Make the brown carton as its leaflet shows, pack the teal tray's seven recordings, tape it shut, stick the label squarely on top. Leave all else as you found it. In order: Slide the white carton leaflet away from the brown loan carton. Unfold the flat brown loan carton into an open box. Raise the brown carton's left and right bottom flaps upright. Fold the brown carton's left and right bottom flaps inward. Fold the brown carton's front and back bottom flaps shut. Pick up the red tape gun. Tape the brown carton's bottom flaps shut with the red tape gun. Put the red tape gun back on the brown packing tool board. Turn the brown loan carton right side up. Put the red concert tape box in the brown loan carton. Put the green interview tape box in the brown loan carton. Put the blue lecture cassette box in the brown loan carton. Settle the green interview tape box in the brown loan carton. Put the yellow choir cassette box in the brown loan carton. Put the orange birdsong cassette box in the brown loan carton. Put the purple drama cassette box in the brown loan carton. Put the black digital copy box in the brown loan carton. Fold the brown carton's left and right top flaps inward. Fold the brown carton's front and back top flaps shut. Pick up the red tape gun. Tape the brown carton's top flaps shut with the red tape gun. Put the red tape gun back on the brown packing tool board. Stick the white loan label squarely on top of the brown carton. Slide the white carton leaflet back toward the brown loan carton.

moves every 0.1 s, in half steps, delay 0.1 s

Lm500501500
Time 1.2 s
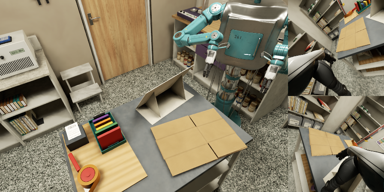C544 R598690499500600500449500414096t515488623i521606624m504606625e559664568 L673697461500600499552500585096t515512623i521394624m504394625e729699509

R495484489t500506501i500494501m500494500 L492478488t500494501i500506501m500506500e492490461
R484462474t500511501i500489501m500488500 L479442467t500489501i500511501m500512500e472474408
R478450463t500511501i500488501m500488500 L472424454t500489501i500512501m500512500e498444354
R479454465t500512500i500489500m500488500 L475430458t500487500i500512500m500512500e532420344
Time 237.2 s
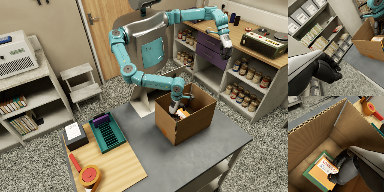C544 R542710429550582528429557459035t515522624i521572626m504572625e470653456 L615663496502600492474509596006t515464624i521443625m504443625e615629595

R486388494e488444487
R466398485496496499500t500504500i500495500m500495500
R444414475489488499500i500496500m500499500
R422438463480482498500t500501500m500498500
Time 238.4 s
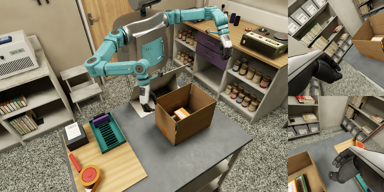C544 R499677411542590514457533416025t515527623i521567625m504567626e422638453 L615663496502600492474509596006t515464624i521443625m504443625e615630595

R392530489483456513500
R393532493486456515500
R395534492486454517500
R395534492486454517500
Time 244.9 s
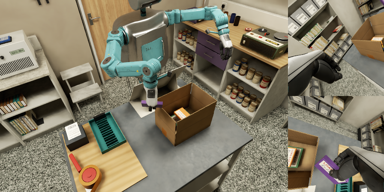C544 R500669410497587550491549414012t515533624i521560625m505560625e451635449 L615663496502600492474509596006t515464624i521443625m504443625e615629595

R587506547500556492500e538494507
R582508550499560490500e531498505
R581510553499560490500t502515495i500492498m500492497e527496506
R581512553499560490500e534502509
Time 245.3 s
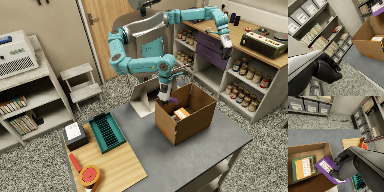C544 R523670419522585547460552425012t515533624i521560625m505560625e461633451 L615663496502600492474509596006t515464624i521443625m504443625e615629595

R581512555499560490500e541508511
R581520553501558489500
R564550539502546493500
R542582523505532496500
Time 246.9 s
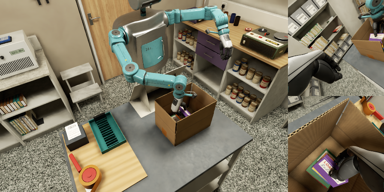C544 R545712431550582529429557459016t516531625i521562626m504561626e472653457 L615663496502600492474509596006t515464624i521443625m504443625e615629595

R487518491t500492500i500508500m500509499
R488520493t500496500i500503500m500505499
R490522495t499494500i500506500m500507500
R493520496t499499500i500501500m500501500
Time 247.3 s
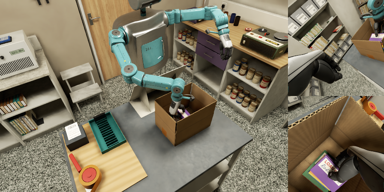C544 R542715429550582529429557459027t516526625i521568626m504568625e470655456 L615663496502600492474509596006t515464624i521443625m504443625e615629595

R490510495t499496500i500504500m500504500
R488502493m500502500
Rt500498500
hold
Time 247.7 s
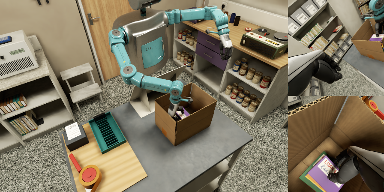C544 R540718428550582529429557459034t515523624i521572626m504571625e469656456 L615663496502600492474509596006t515464624i521443625m504443625e615629595

hold
hold
hold
R502454501
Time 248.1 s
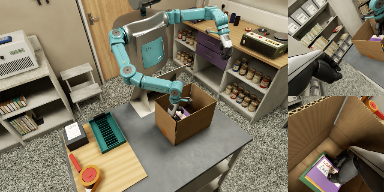C544 R540718428550582529429557459035t515522624i521572626m504571625e469656456 L615663496502600492474509596006t515464624i521443625m504443625e615629595

R505408503
R502384501
R498388501e498444486
R491388497501498502500
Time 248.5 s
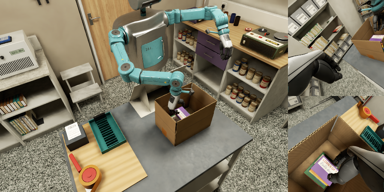C544 R540700428550582528429557458035t515522624i521572626m504571625e468650454 L615663496502600491474509596006t515464624i521443625m504443625e615629595

R478394490499492502500t500504500i500496500m500497500
R454420478490476503500t500503500i500497500m500499500
R434448468483460505500t500508499i499494499m500497500
R423470461479450506500t500501500i500498500m500499500
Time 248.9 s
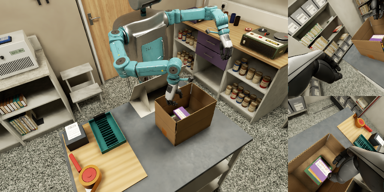C544 R533681425545584530434554448030t515525624i521569626m504570625e464640452 L616663496502600491474509596006t515464624i521443625m504443625e615629595

R420480457477446507500t500505499i500495499m500498499
R418486458477446507500t499500500i500499500m500498500
R419488460477446507500t500504499i500497499e414490499
R413490462478446504500t500499500i500501500e407490503
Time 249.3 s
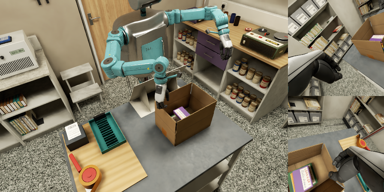C544 R516677417529591529457540419023t515529624i521565625m504567625e448637449 L615663496502600491474509596006t515464624i521443625m504443625e615629595

R408496465478448504500m500499500e402492509
R400508474481454506500t500498501
R397516483483460505500
R393528491487466504500
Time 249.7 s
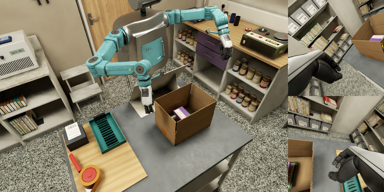C544 R496677410516596524487526404024t515528624i521566625m504566625e428636451 L615663496502600491474509596006t515464624i521443625m504443625e615630595

R393534497489472503500
R393536499489474503500
R395536498489474503500
R396536500490474503500
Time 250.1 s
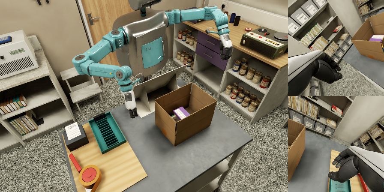C544 R474684409509598517508516402024t515528625i521566625m504566625e406637461 L615663496502600491474509596006t515464624i521443625m504443625e615629595

R396536500490476503500
R393536499490476503500
R394536501490476501500
R395538507490476501500
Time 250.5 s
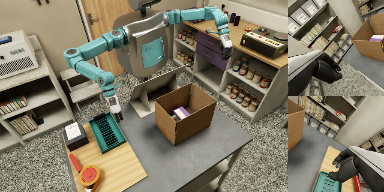C544 R452692409504599511525510404024t515528625i521566625m504566625e390634474 L615663496502600491474509596006t515464624i521443625m504443625e615629595

R399540518490478503500
R407544539490480503500e456478570
R417546558492484502500
R430544573496488501500
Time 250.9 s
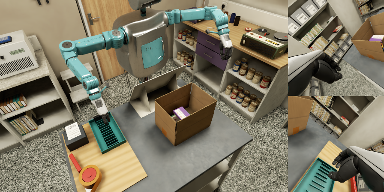C544 R431700414502600504539503408024t515528625i521566625m504566625e380629488 L615663496502600491474509596006t515464624i521443625m504443625e615629595

R438546584498490501500
R443546586498492501500
R444546586496492501500
R444546586496492501500e487480560
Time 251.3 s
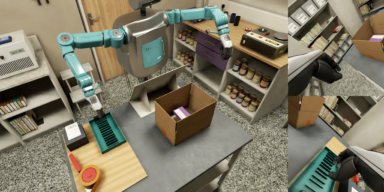C544 R418710431501600502546501411024t515528625i521566625m504566625e375623502 L615663496502600492474509596006t515464624i521443625m504443625e615629595

R447542581498492501500e492482548
R466526552e497486526
R487510521e500490506
Re501498498
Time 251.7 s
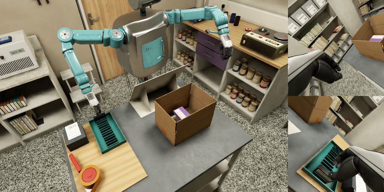C544 R410716445500600500549500413024t515528625i521566625m504566625e373620512 L615663497502600491474509596006t515464624i521443625m504443625e615629595

hold
hold
R498534501
R499566502
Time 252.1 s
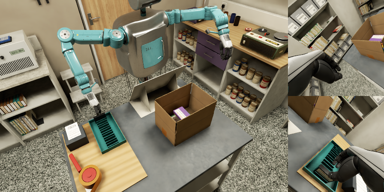C544 R410717445500600500549500413024t515528625i521566625m504566625e373619512 L615663496502600491474509596006t515464624i521443625m504443625e615629595

R500570500
R500552500
R500528500
R502510499
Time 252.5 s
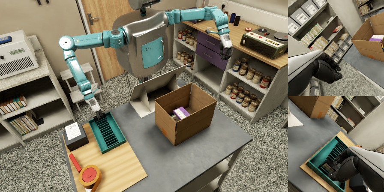C544 R410730445500600500549500413024t515528625i521566625m504566625e372631510 L615663496502600492474509596006t515464624i521443625m504443625e615629595

R500502500
Rt500503500i500499500m500497500
Rt500506500i500497500m500495500
Rm500495500
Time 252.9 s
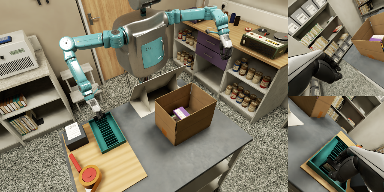C544 R410730445500600500549500413021t515529625i521565625m504565625e372632510 L615663496502600492474509596006t515464624i521443625m504443625e615629595

Rt500505500i500496500m500495500
Rt500505500i500496500m500495500
Rt500500499m500500499
Rt500500499i500496500m500500499
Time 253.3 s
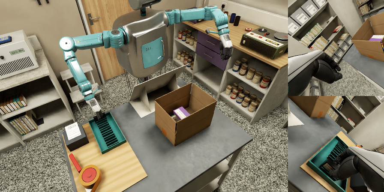C544 R410730445500600500549500413013t515533625i521561625m504560626e372632510 L615663496502600492474509596006t515464624i521443625m504443625e615629595

Rt500507498i500498499m500497499
Rt501514496i500495498m500494499
Rt502519494i499492497m500493498
Rt502517495
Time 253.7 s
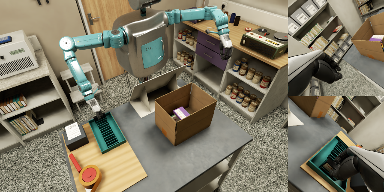C544 R410730445500600500549500413011t515535624i521560625m504560626e372632510 L615663496502600492474509596006t515464624i521443625m504443625e615629595

Rt501516495
Rt501515495i500491497m501493497
hold
hold
R501456498
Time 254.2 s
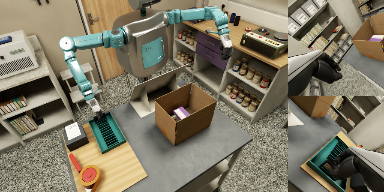C544 R410730445500600500550500413010t515536624i521561625m504560626e372632510 L615663496502600492474509596006t515464624i521443625m504443625e615629595

R505412490500502500500
R519398473499506498500e507434504
R534406454501510496500e506468498
R541412442503514495500e503490491
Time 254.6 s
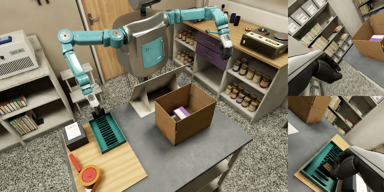C544 R412714441501600500547499412010t515536624i521560625m504560626e372622511 L616663497502600492474509596006t515464624i521443625m504443625e615629595

R542416439503516495500e504498480
R542416437502516493500e505504475
R544416439502514493500
R553420442503516495500
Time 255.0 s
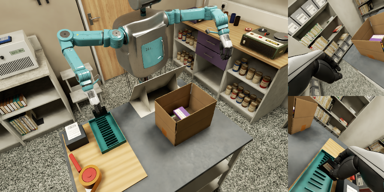C544 R420699430504600502538500408010t515536624i521560625m504560626e373621507 L615663496502600492474509596006t515464624i521443625m504443625e615629595

R563428447503518497500
R578440455507522496500
R591454464510524497500m500492496
R603468473512524498500
